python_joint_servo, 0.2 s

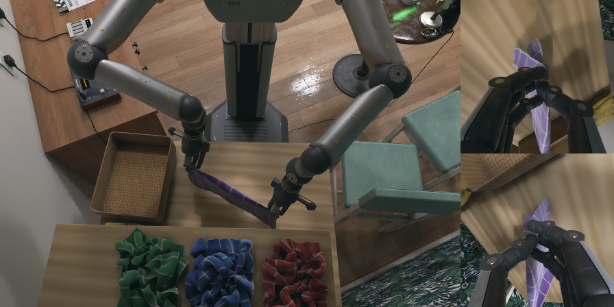R joints 83 38 -108 112 -73 -31 7, 494 -197 956, 27 -12 -96, -88 38 -29, 0, tips 0 -10 145, 23 -3 144, 0 6 148, -23 -4 144. L joints 75 24 -91 73 -62 -14 -82, 651 92 955, 23 -17 -96, 77 -57 29, 0, tips 0 9 145, 23 2 144, 0 -8 149, -23 3 145. Torso joints 883. Base. Camera 885 -29 2008, -38 -3 -93, -3 100 -3
right.servo_j([1.441, 0.658, -1.880, 1.959, -1.282, -0.541, 0.130])
right.gripper.move(0.000)
right.move_thumb(0.000, -0.010, 0.145)
right.move_index(0.023, -0.003, 0.144)
right.move_middle(0.000, 0.006, 0.148)
right.move_ring(-0.023, -0.004, 0.144)
left.servo_j([1.306, 0.425, -1.582, 1.279, -1.083, -0.245, -1.434])
left.gripper.move(0.000)
left.move_thumb(0.000, 0.009, 0.145)
left.move_index(0.023, 0.002, 0.144)
left.move_middle(0.000, -0.008, 0.149)
left.move_ring(-0.023, 0.003, 0.145)
torso.move(0.883)
base.move(0.000, 0.000, 0.000)

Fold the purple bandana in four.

right.servo_j([1.469, 0.639, -1.919, 1.964, -1.284, -0.545, 0.205])
right.move_thumb(0.000, 0.001, 0.140)
right.move_index(0.023, -0.004, 0.144)
right.move_middle(0.000, -0.004, 0.144)
right.move_ring(-0.023, -0.005, 0.144)
left.servo_j([1.312, 0.395, -1.591, 1.216, -1.041, -0.208, -1.525])
left.move_thumb(0.000, -0.002, 0.140)
left.move_index(0.023, 0.003, 0.144)
left.move_middle(0.000, 0.005, 0.144)
left.move_ring(-0.023, 0.005, 0.144)
